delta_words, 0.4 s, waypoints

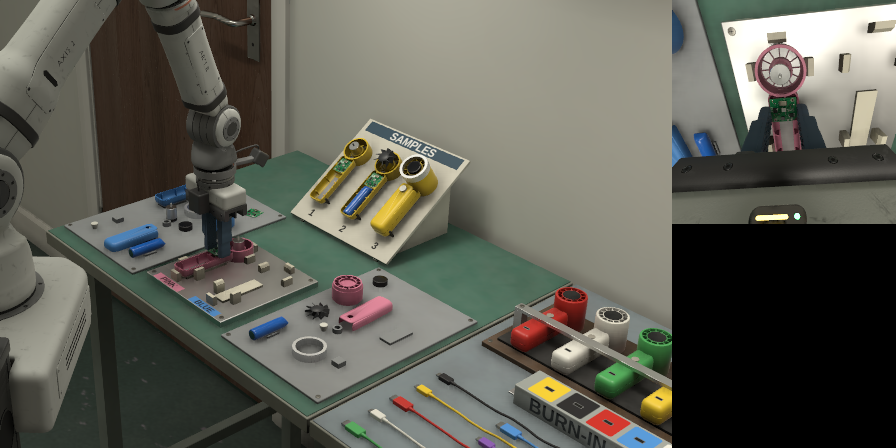R -180 901 1682, 0 100 0, 66 0 -75, 28. Base. Camera 942, 1 45 89, 100 -2 0

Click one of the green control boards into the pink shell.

R left 1 down 2 open 15 B500500500
